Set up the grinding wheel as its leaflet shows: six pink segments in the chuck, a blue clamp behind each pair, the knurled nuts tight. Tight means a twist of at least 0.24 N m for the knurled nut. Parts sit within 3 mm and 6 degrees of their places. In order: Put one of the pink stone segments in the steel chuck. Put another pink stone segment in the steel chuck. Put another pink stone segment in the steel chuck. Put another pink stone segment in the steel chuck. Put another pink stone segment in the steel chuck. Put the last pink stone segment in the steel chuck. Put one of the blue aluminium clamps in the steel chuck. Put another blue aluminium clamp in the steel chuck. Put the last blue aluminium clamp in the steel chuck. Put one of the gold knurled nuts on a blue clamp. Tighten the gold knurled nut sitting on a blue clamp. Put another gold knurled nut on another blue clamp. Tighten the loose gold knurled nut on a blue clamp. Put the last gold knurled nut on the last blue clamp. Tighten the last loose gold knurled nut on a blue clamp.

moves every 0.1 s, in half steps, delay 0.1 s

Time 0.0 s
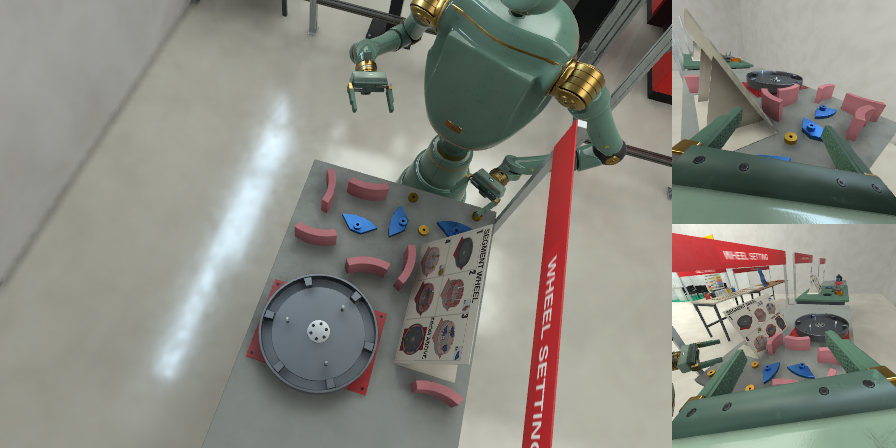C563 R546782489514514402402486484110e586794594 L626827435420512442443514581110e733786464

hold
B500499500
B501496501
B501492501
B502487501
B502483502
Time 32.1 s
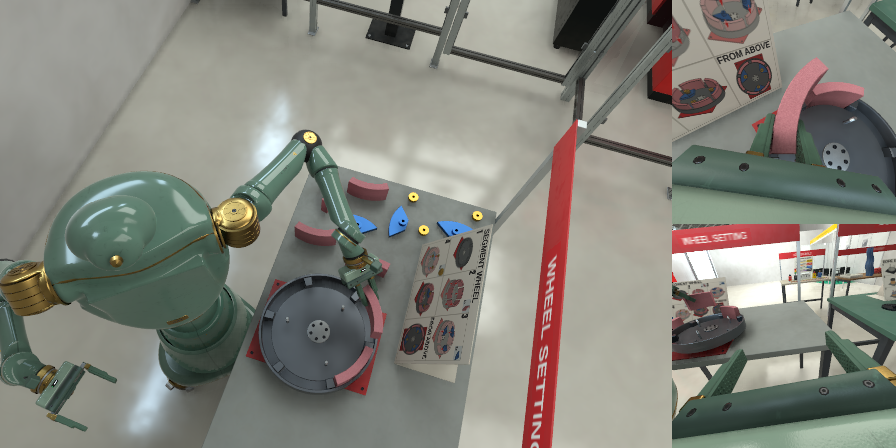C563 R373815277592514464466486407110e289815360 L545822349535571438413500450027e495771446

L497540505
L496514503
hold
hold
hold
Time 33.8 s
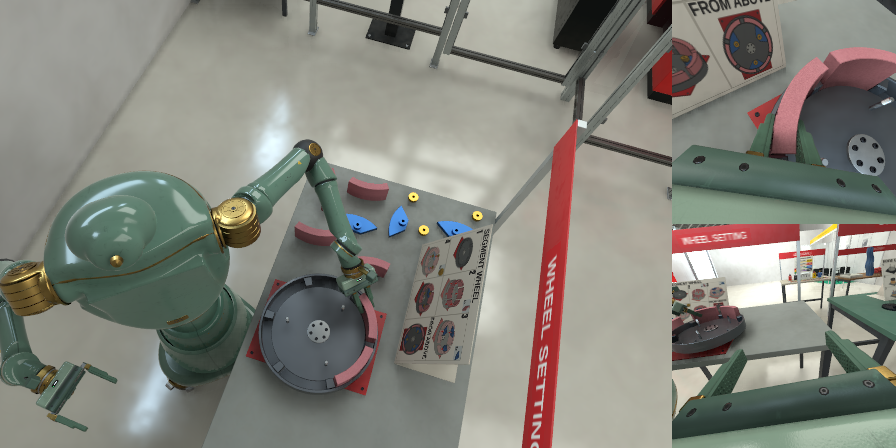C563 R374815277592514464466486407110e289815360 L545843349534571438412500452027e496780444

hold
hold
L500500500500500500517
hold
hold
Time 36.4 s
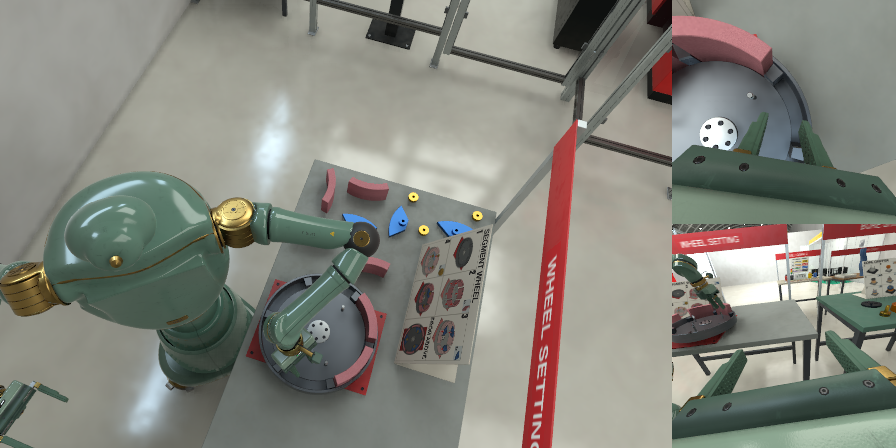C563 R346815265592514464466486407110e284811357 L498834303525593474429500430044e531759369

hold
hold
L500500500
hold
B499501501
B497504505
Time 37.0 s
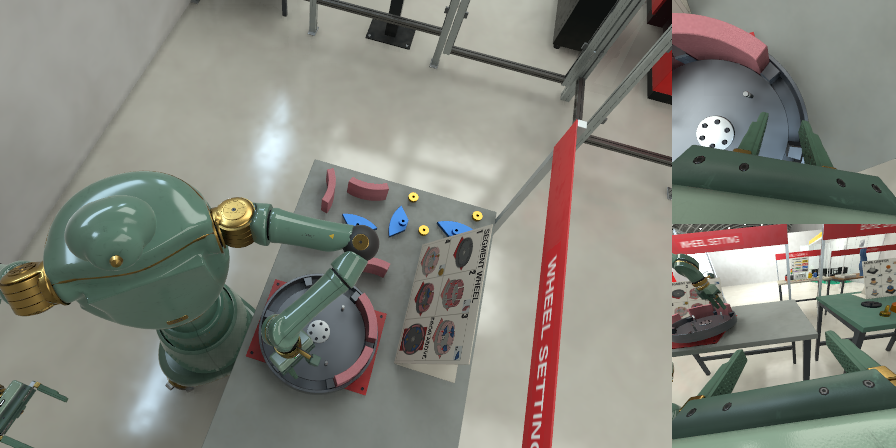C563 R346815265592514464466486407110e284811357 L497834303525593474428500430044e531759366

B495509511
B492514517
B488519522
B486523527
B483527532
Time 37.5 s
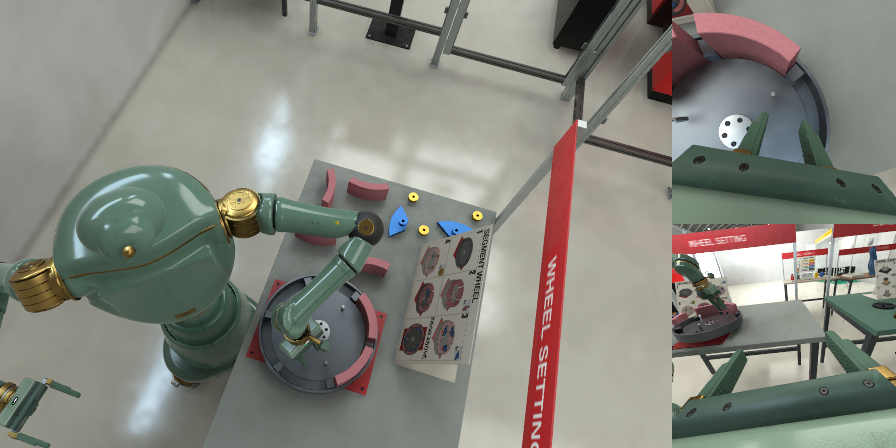C563 R355815269594514469470487405110e289811357 L505834314526593476432500427044e535759379

B480531537
B479533540
B477535543
B476537546
B474540548
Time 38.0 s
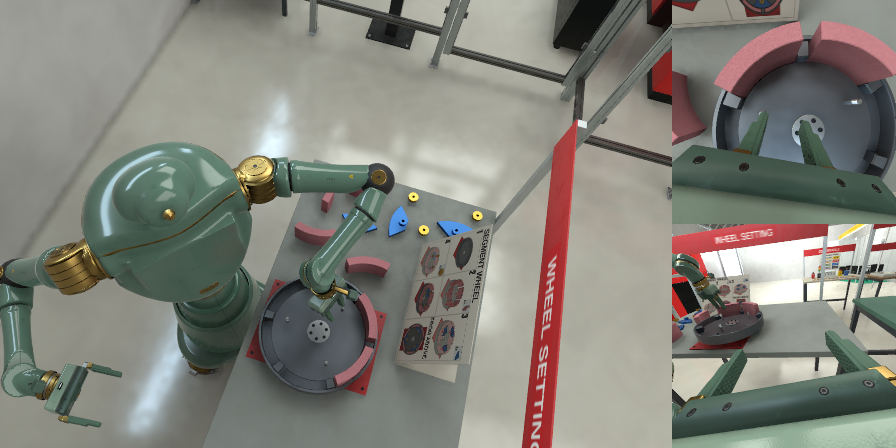C563 R381815281597514482484486402110e303811359 L523834348530593480443500418044e543759417

B474540548
B474540548
B474540549
B474539548
B475538546
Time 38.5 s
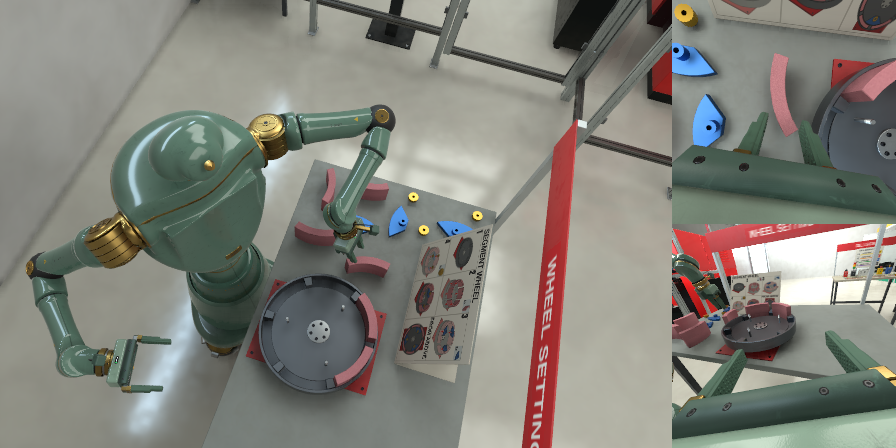C563 R412815303599514501503486401110e321811365 L539834395533593486460500408044e546759467

B477536543
B478534541
B480531537
B483528533
B485524528
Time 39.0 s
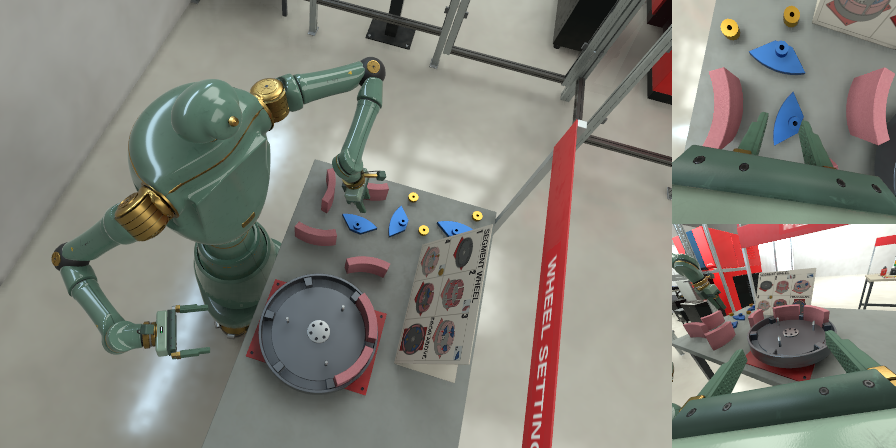C563 R435815327597514517519486403110e335811373 L545834438535593491475500403044e541759510

B488520523
B491515518
B494510513
B496505507
hold
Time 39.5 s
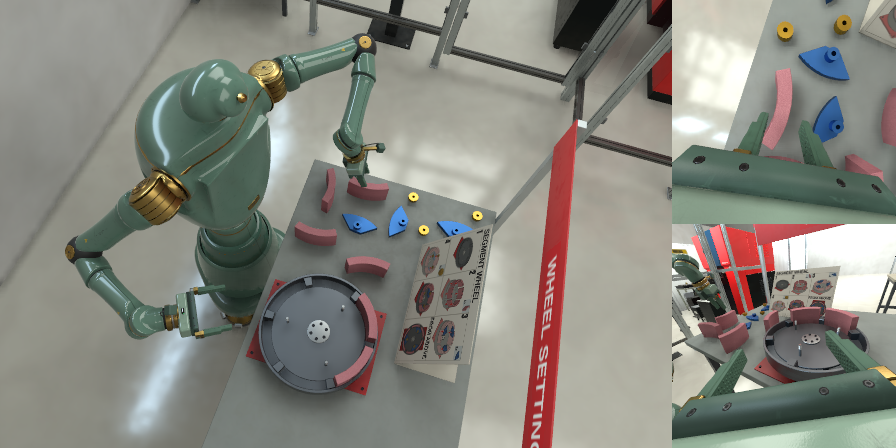C563 R445815341596514525527486405110e342811378 L546834460535593494483500401044e535759531

hold
hold
hold
hold
hold
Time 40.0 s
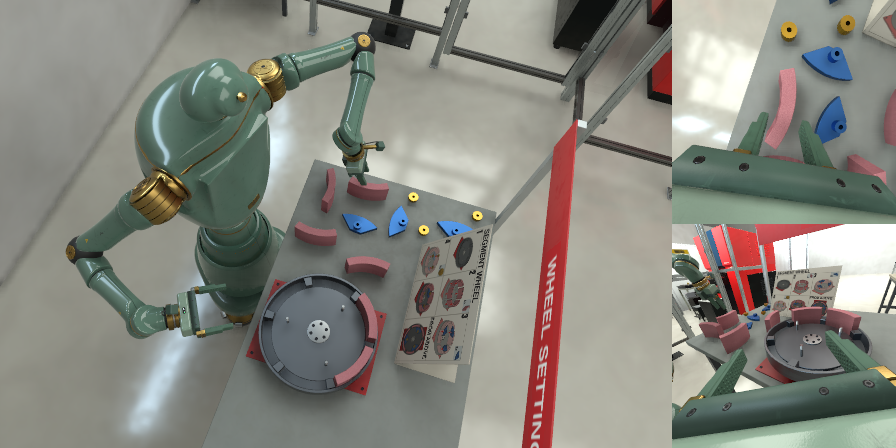C563 R446815341596514525527486405110e342811378 L546834461535593494484500401044e535759532

hold
L506512494500502500516
L512522490
L508516493
hold
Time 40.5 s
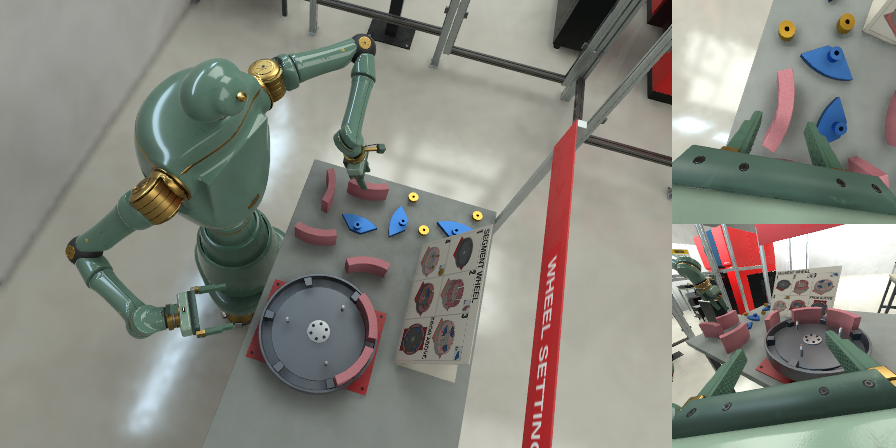C563 R446815341596514525527486405110e342811378 L547836460535593494483500401060e536760531

hold
hold
hold
hold
L506520501
L513540500497500501500
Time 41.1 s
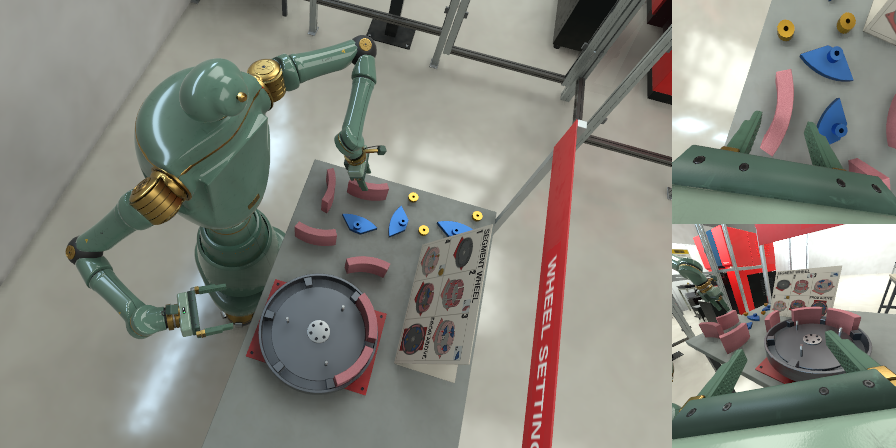C563 R446815341596514525527486405110e342811378 L547837459535593494483500401060e536760530

L514550499
L514550499
L513544498
L508538498
L504522500
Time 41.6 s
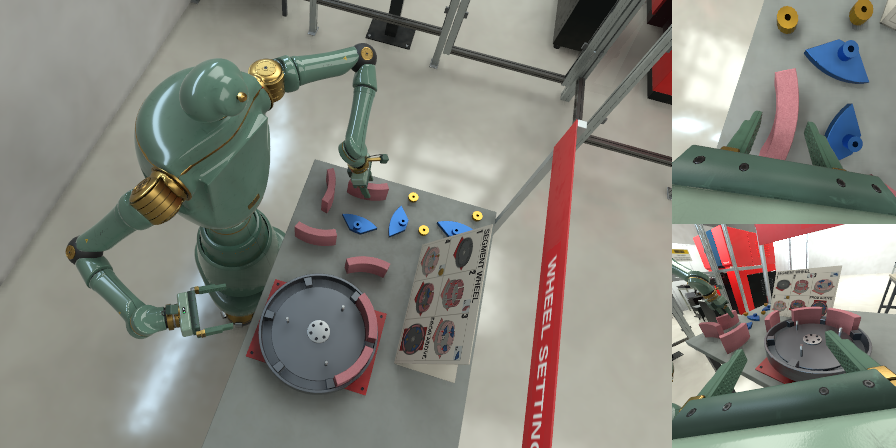C563 R446815341596514525527486405110e342811378 L551849459535593493483499401060e537767528

hold
hold
L498498499500500500460
L498500499500500500460
L500500500500500500460
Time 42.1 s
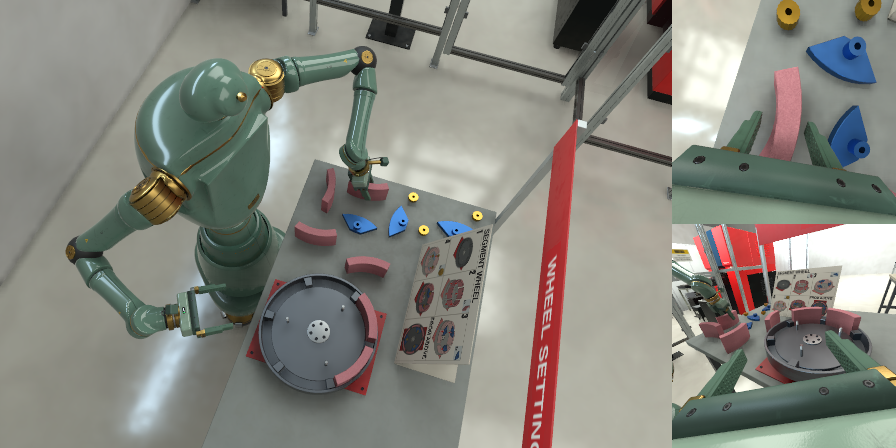C563 R446815341596514525527486405110e342811378 L552852459535593493483499401058e537768527

L500500500500500500473
hold
hold
L500472500500502500500e499480506
L497442496
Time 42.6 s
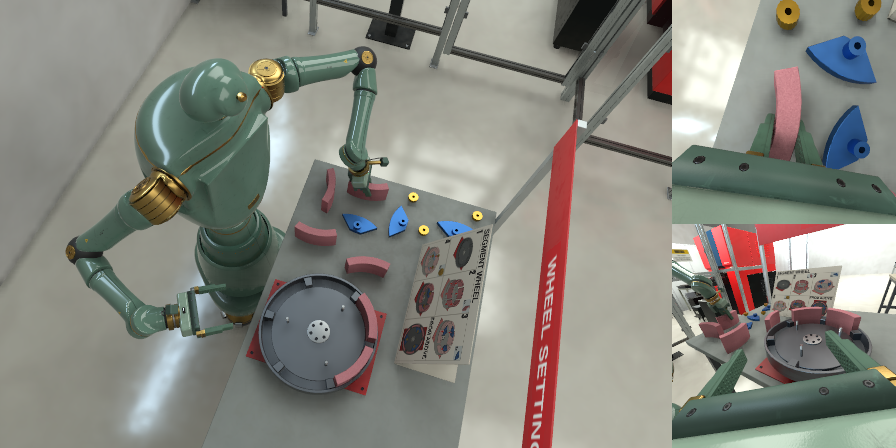C563 R446815341596514525527486405110e342811378 L552852459535594493483499402027e537768527

L488418484502508501500
L477406472505518503500
L465416452508530506500
L454434433510542507500e517456443
L443456420510550507500e520464425
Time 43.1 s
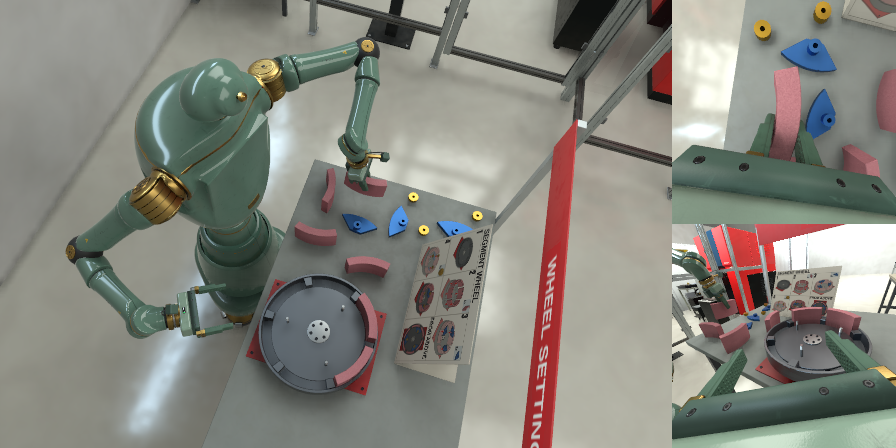C563 R446815341596514525527486405110e342811378 L546832451529595492465503406027e538758525

L437472414509554509500e518474416
L434482412506556510500e512482409
L434486410504558509500
L436488411504558509500
L434488410502558508500
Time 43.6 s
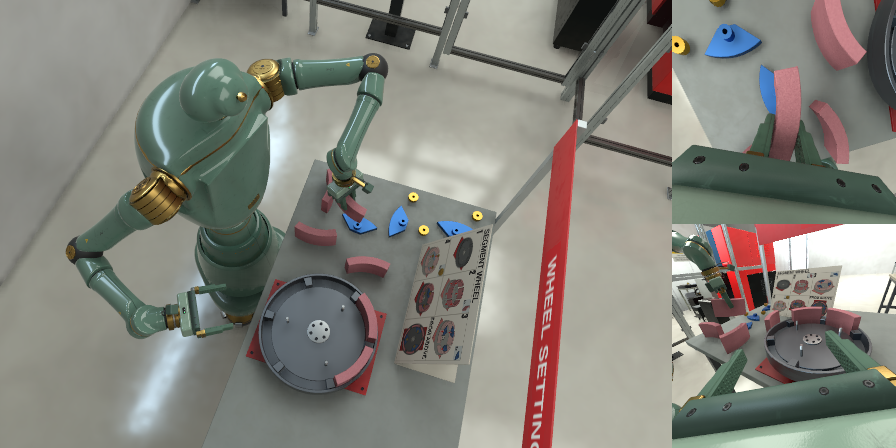C563 R446815341596514525527486405110e342811378 L529826427515598487423504436027e542751503

L432488411499558506500
L434488412497558505500
L434488412496558507500
L434486410494558506500
L434486410493558505500
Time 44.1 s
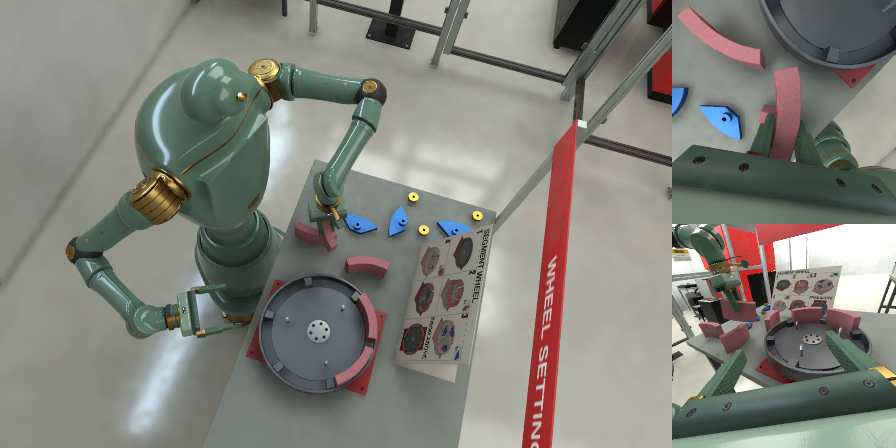C563 R446815341596514525527486405110e342811378 L511825403500599483401497487027e540752479

L434488412491558504500
L434486412488558505500
L436486411486556504500
L437490414486554504500
L438494417485552503500
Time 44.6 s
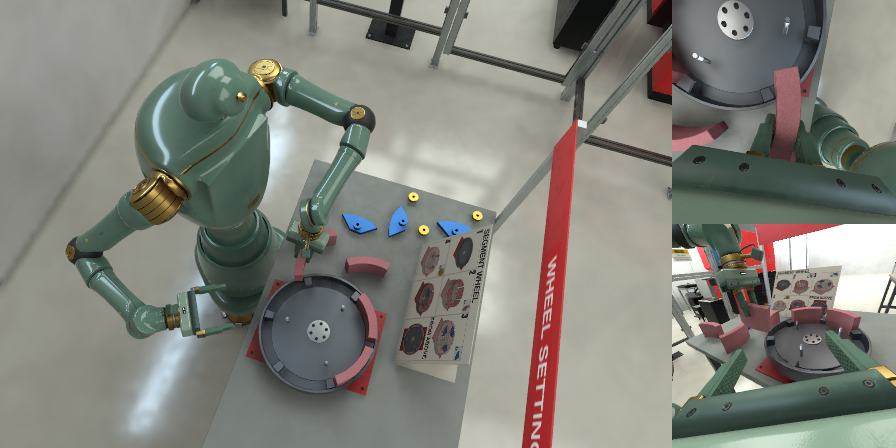C563 R446815341596514525527486405110e342811378 L493823379484596479409494541027e532755458

L443504424483546502500
L450516432486542501500
L465528454488530501500
L481534476493516501500
L493522492
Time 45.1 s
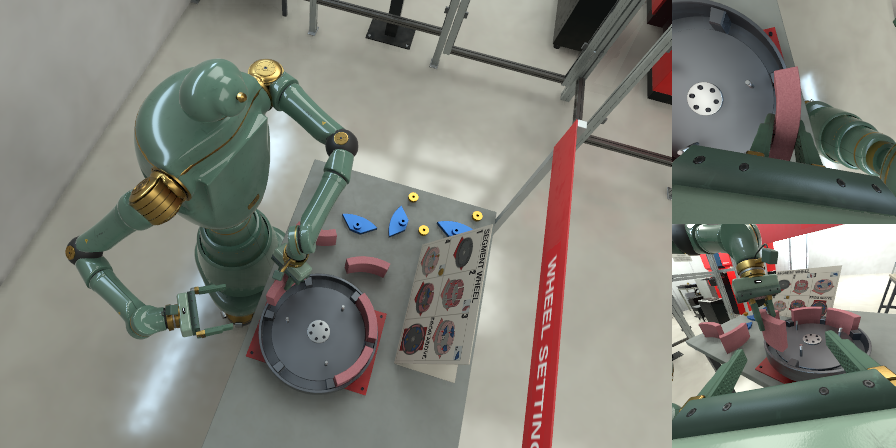C563 R446815341596514525527486405110e342811378 L481829362474594476430499571027e520763442

L498504499497502501500
hold
hold
hold
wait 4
L500510500
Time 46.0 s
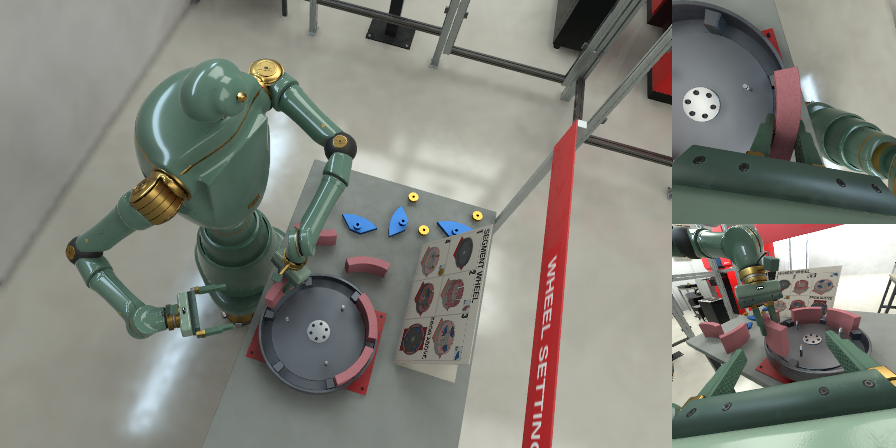C563 R446815341596514525527486405110e342811378 L480831361473593475431500572027e519766442

L503524499501498498500
L503532499
L503530499
L499528502
L499524502
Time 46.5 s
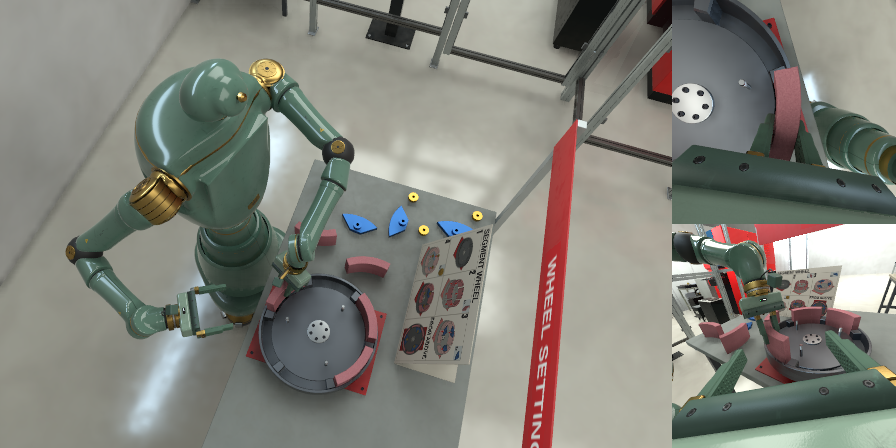C563 R446815341596514525527486405110e342811378 L481839361474593475430500572027e518770441

L499520502
L500514500
hold
L501498503
hold
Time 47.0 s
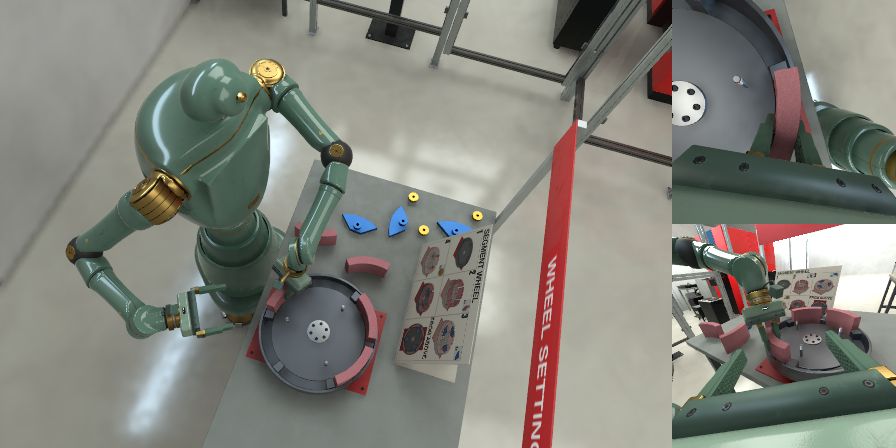C563 R446815341596514525527486405110e342811378 L481844361474593475430500572027e517773440

hold
L500500500500500500517
hold
hold
L499500502
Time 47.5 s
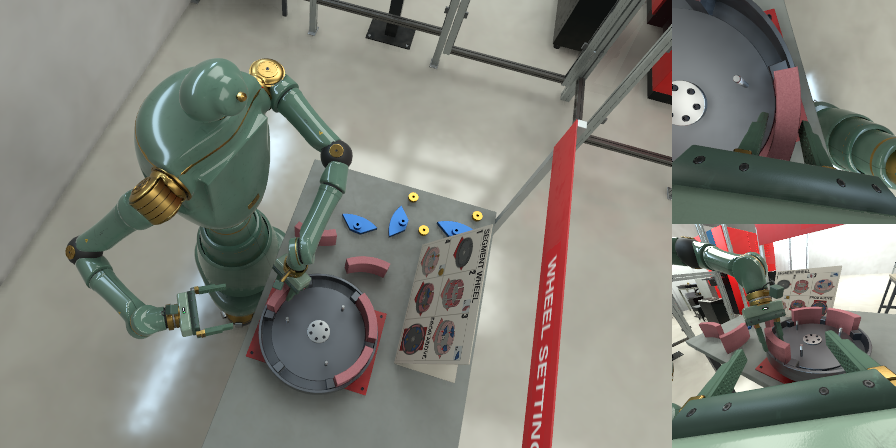C563 R446815341596514525527486405110e342811378 L481844361474593475430500572044e517774440

hold
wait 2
R530502500501502507500 L499472502
R564506498501502514500 L502442505
R586508496501502519500 L513424518503494499500
R598510496502504522460 L523416533504484500500
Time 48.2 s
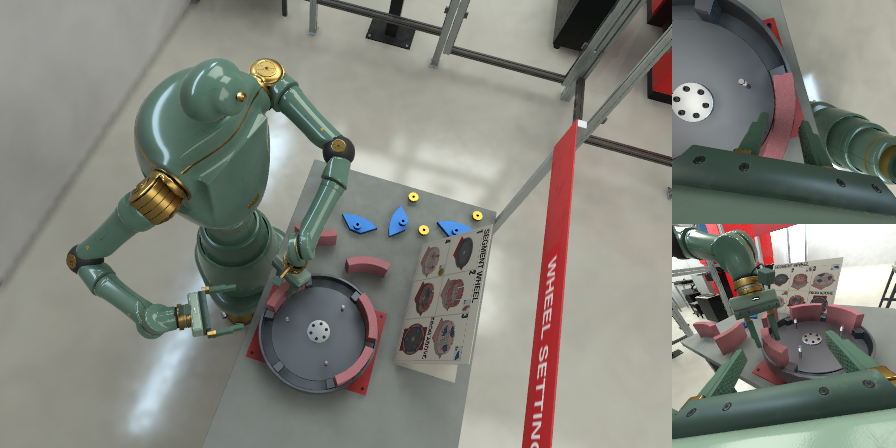C563 R455816340595521525527489404110e344811372 L481835362475594475430500571044e518770441

R604510497502506522460 L534430555505476498500
R606508498501506523460e570472386 L547448573506468497500
R603508498501506523480e583472395 L555470584508462498500
R603510498501508523500e599484412 L559488588508460498500
R601510502500508525500e613506438 L560498591508458498500
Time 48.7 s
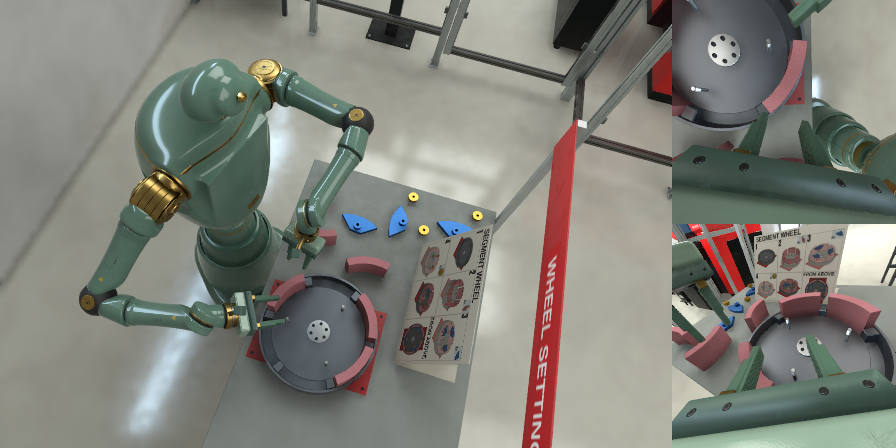C563 R484819340589540522525497403060e361805342 L493821379484595474413499549044e530755456

R602510509500510525500 L559500593506458497500
R598510521500510525500 L559500593505458498500
R597508531499510527500 L560500591504458497500
R594508541498512529500 L560500591504458497500
R588508552498512529500 L561502594502458496500
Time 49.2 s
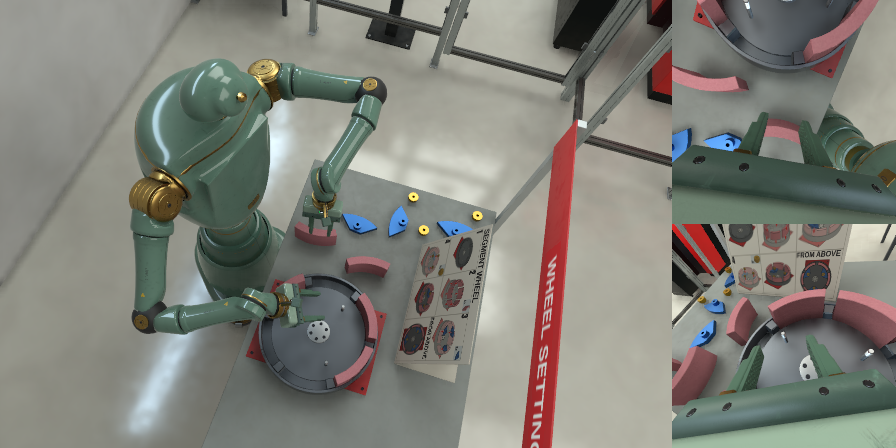C563 R511823345579560515517502401060e395809332 L509821404497596473401500511044e540751480

R579508565498512529500 L561502594500458496500
R570508576499512527500 L559500593499458497500
R559508584497512526500e614460516 L558500590499458497500
R552508589496512525500e612438512 L560500591497456496500
R548508589497514523500e609432522 L558500590496458498500
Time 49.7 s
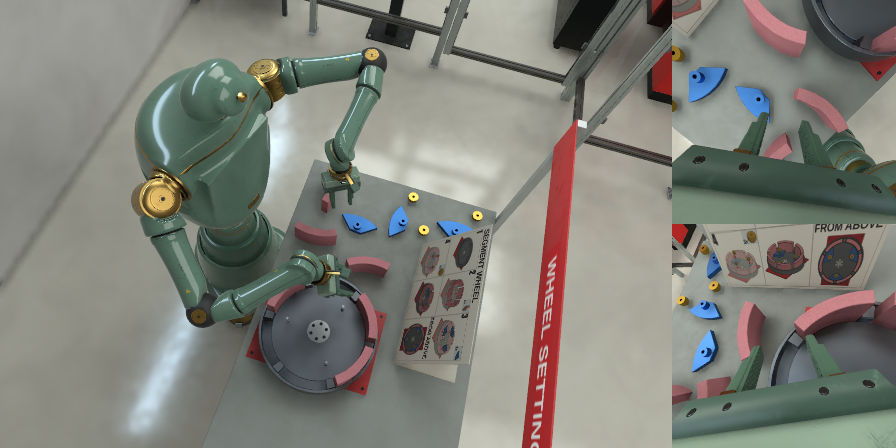C563 R532826364562578506505504400060e430805336 L526821429510596474404502471044e541751508

R547512591497514523500e607430537 L559500593495458497500
R544520587497512523500e600434551 L560500591493458496500
R539528580498510521500e588444561 L558500590493460496500
R525536554497508514500e558468549 L553500583493462496500
R512540529498504508500e530488529 L546498570492466498500
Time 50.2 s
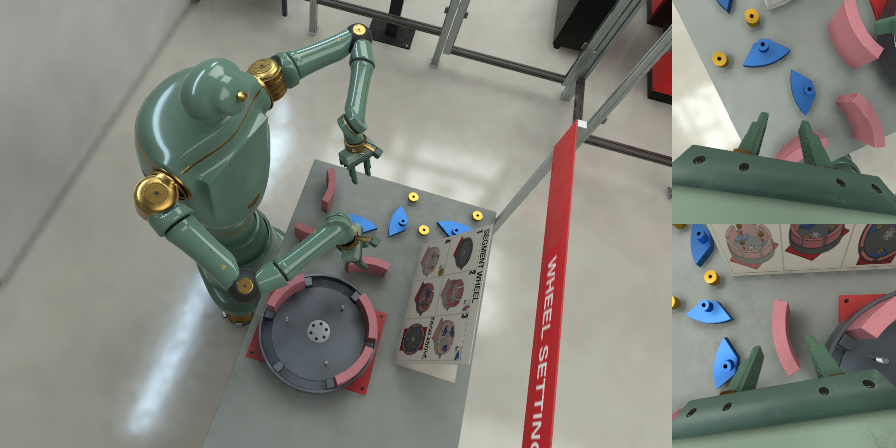C563 R544832387544590497492500400060e458788347 L542821454523594473423501436044e532755537

R503526511e511498513 L526498541496480498500
R501508503
L500500500
hold
R500502500
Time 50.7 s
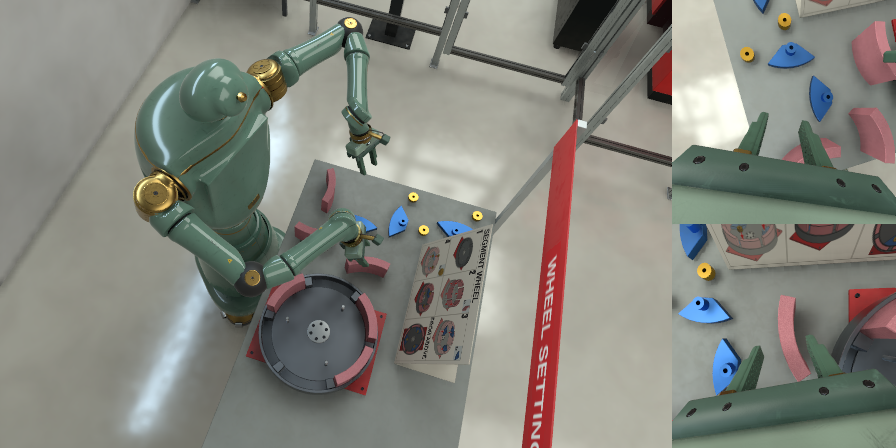C563 R545837389542591496491500400060e462786351 L547821461528593474431500427044e526758547

R504520497e501504503
R508540493e502506505
R513548493e504506509
R514548494503502499500e506508514
R513546498e505514516
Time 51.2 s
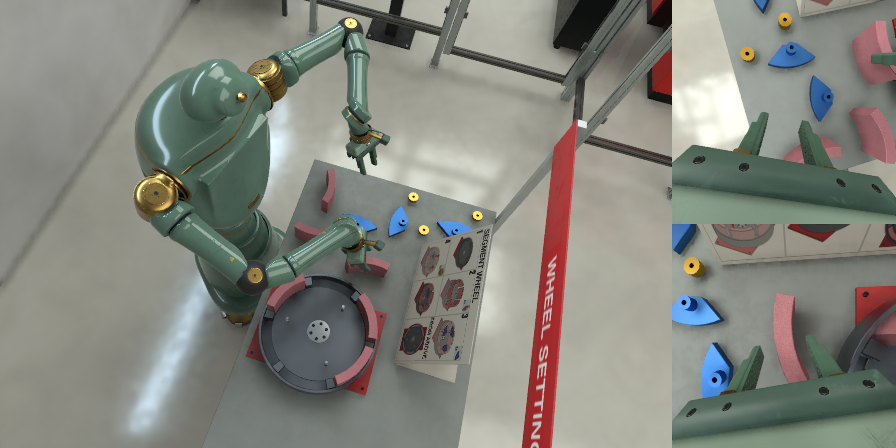C563 R548846388542591496491500400060e463787353 L547821461528593474431500427044e526758547

R510538498500500500500
R505522498
hold
hold
R499496502501500498460
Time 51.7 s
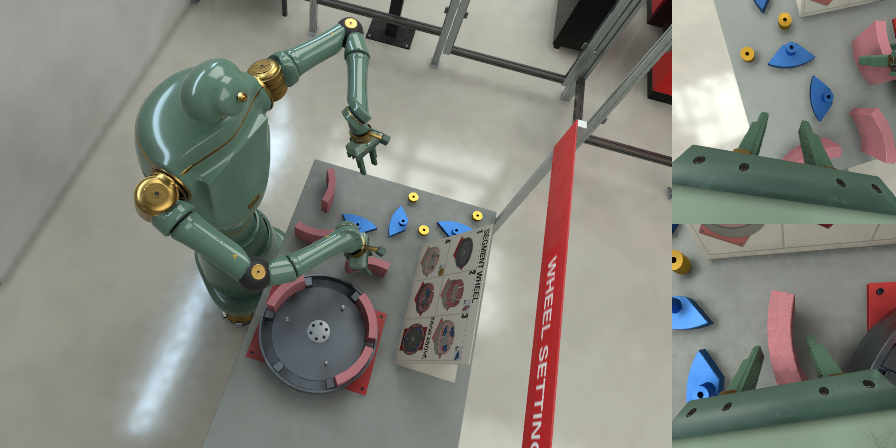C563 R550853388542591496490500400060e464790356 L547821461528593474431500427044e526758547

R500498500500500500460
R500500500500500500460
R499500502500500500490
R499500502500500500490
R499500502500500500490
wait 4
R500476500
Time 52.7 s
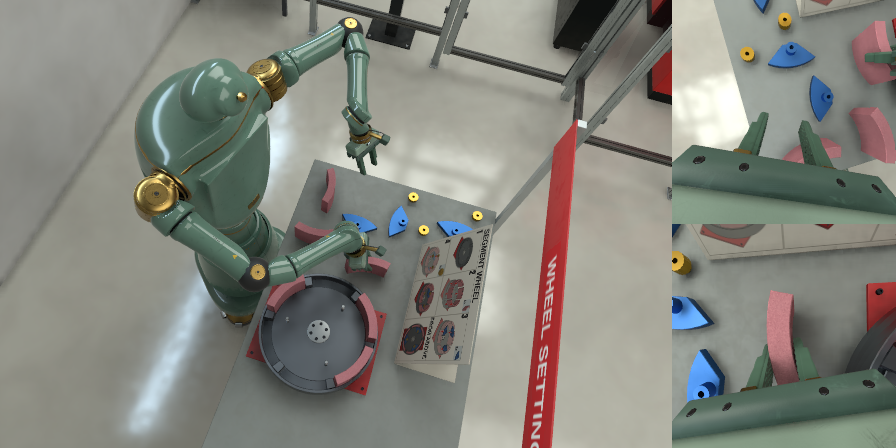C563 R550852388542591496490500400027e464790356 L547821461528593474431500427044e526758547

R496450498
R492422494498502499500
R482408488498504499500
R465410477500508500500
R449424464500510500500
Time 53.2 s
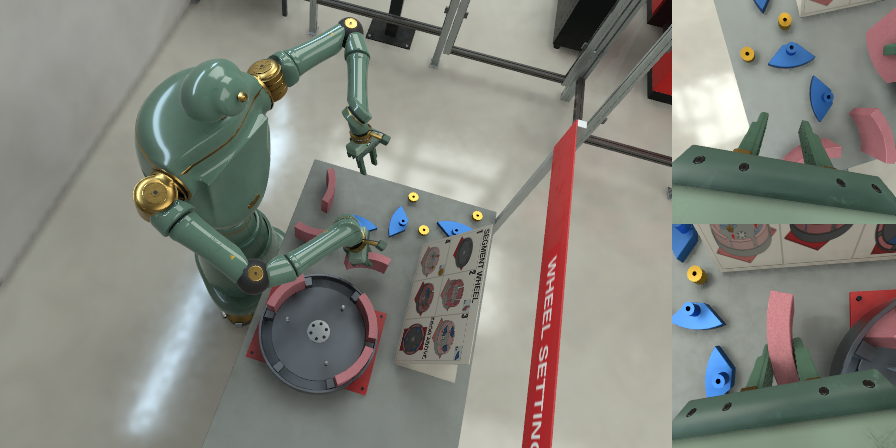C563 R548838387542591495489500401027e464782351 L547821461528593474431500427044e526758547

R436448454500514500500
R425470449500516500500
R424488448500516500500
R429498451500516500500
R447512463500512500500
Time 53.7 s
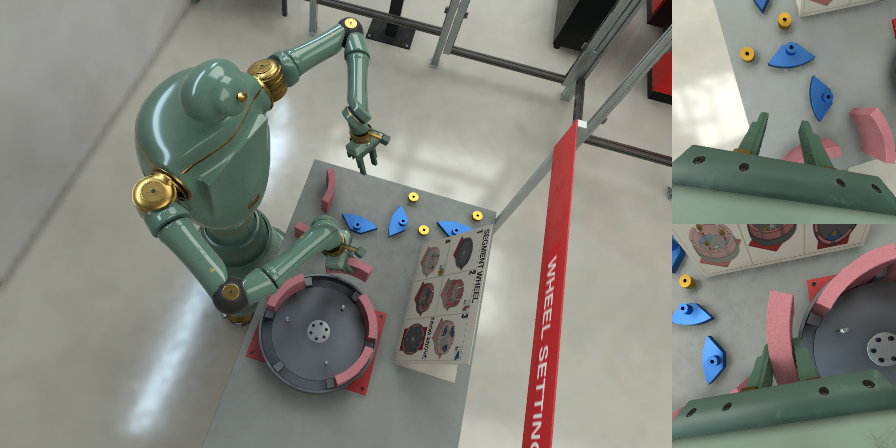C563 R530827375541591490476501403027e451775335 L547821461528593474431500427044e526758547

R467520478
R485512490497504501500
R495500497
R498494499500500500500
hold
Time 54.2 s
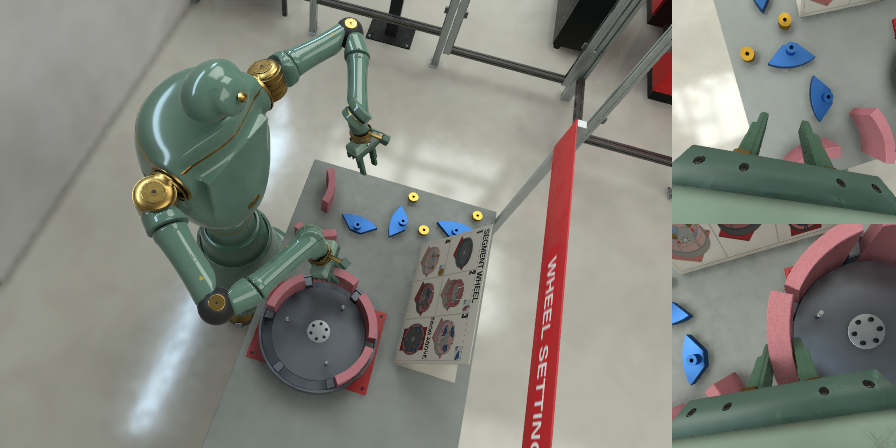C563 R522831369540591487470500405027e444776331 L547821461528593474431500427044e526758547

hold
R499496502
hold
R499506502
R498524504501500498500
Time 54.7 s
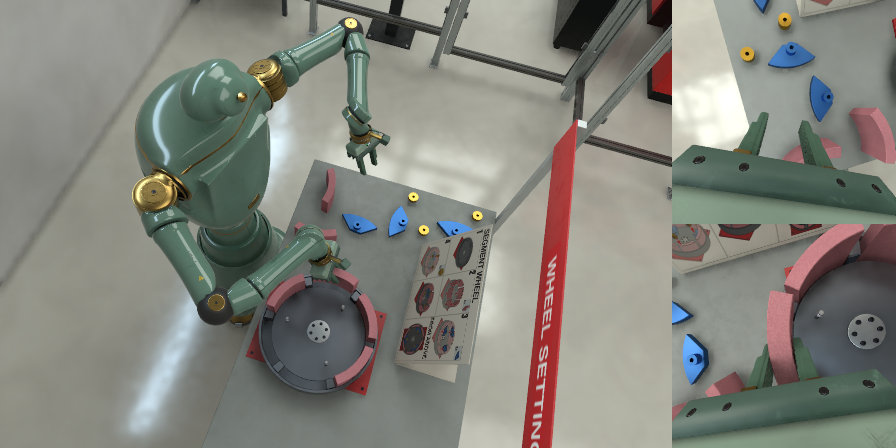C563 R522831369540591488470500404027e444777330 L547821461528593474431500427044e526758547

R498538504
R497542501
R497534501
R499528502
R499514502
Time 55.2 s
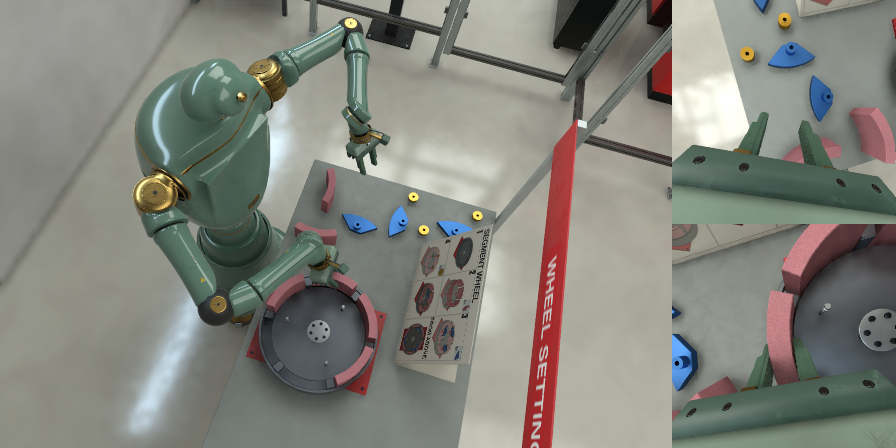C563 R522841369541591488470501404027e443783332 L547821461528593474431500427044e526758547

hold
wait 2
R499496502501500498500
R499498502501500498517
hold
hold
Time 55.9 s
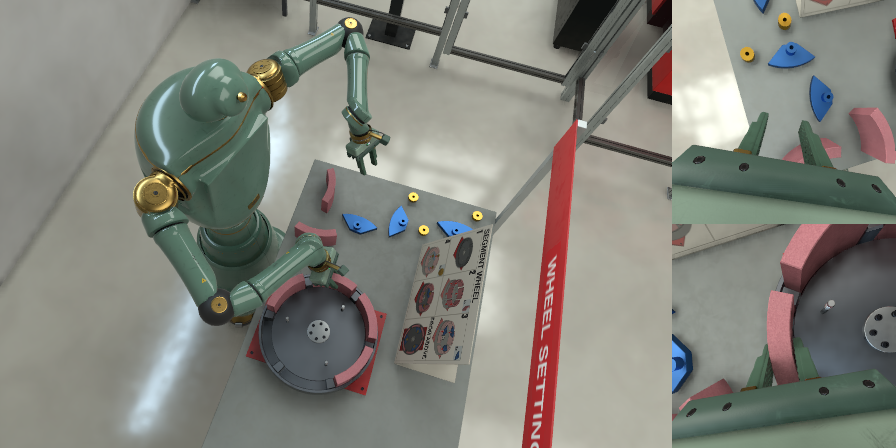C563 R522843369541591488471501404036e443784332 L547821461528593474431500427044e526758547

hold
hold
hold
hold
R500474500
R500446500
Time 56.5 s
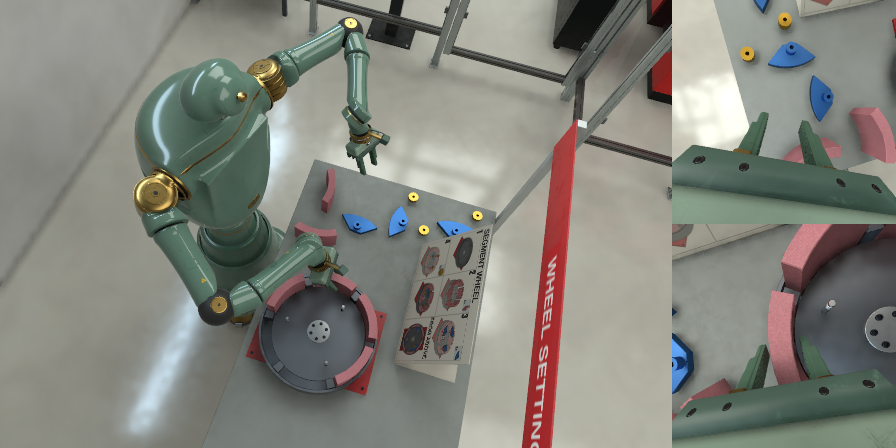C563 R522843369541591488470501404044e443784332 L547821461528593474431500427044e526758547

R502420505
R502414517499498502516
R506438544500496504500
R503474570501494507500
R485504583499492506500
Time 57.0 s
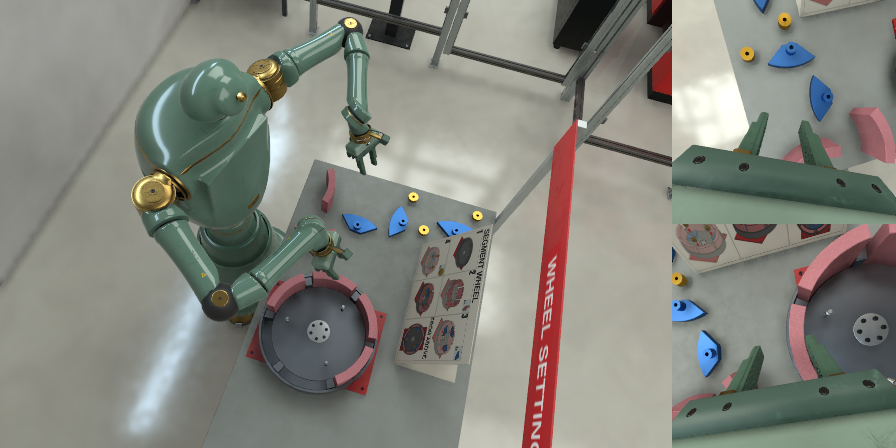C563 R523825376540591489472501404060e447774332 L547821461528593474431500427044e526758547

R463524587500494504500e532502529
R448530585501496503500e529500527
R445530582501496503500e531494528
R444530579502494505500e533490531
R444528575e535484537
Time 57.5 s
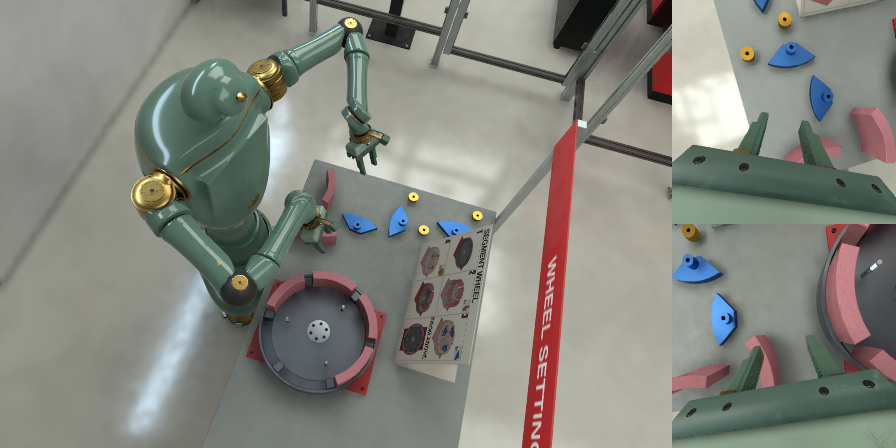C563 R512832400537593491477500403060e457773340 L547821461528593474431500427044e526758547

R451522562501498503500e531488535
R462516545501498503500e523494528
R478510524e512496516
hold
hold
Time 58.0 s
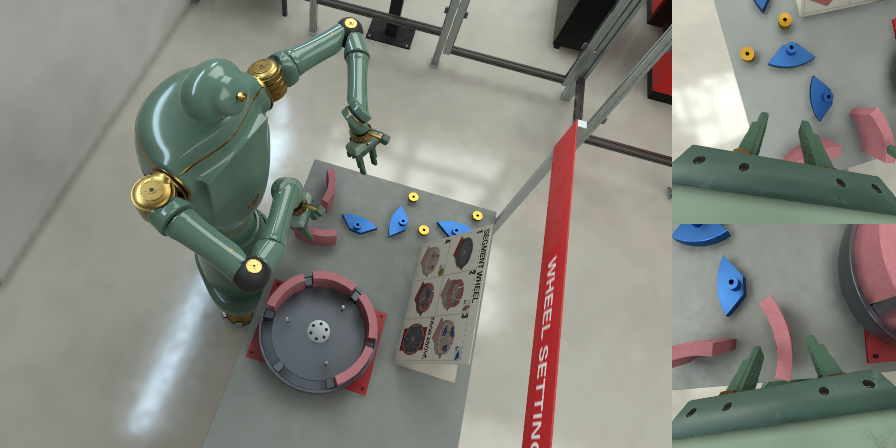C563 R502837412535593492479500402060e464770348 L547821462528593474431500427044e526758547

hold
R506520501
R512540502e504518509
R513548500e506512510
R513548500501500498500e504518509
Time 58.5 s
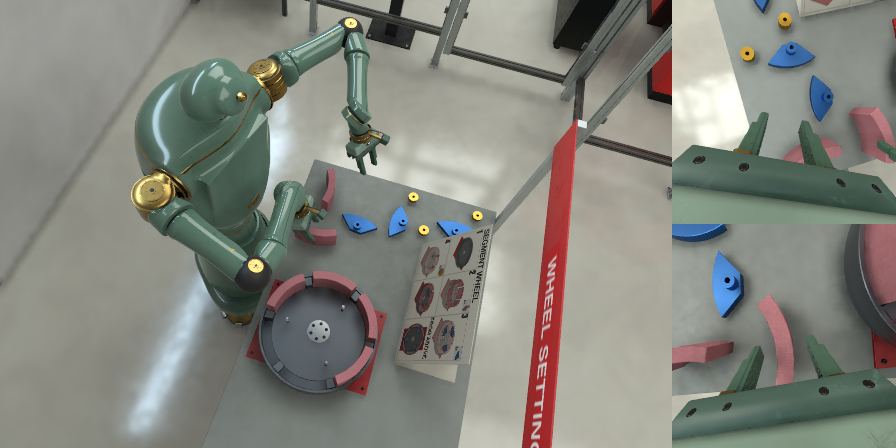C563 R504843412535593492479500402060e465772349 L547821461528593474431500427044e526758547

R512544499
R510538498
R505522498
hold
hold
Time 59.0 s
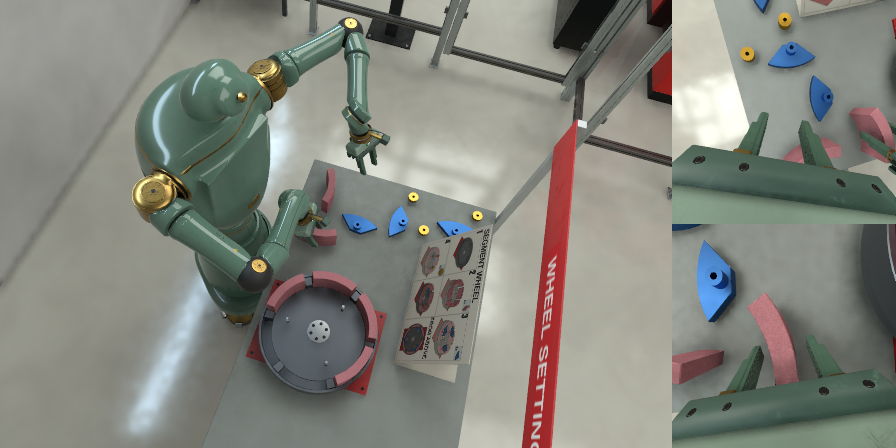C563 R507852412535593493479500402060e465778351 L547821461528593474431500427044e526758547

R497498501500500500460
R498498499500500500460
R500498500500500500460
hold
R500500500500500500460
R498500499500500500474
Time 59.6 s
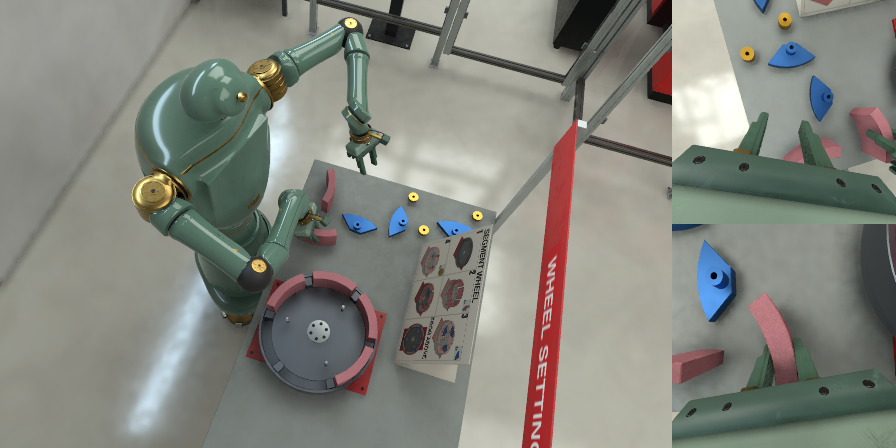C563 R507852412535593493479500402026e465778351 L547821461528593474431500427044e526758547

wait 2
R498474499
R498444499
R502418501
R498402499
R494396490500504500500
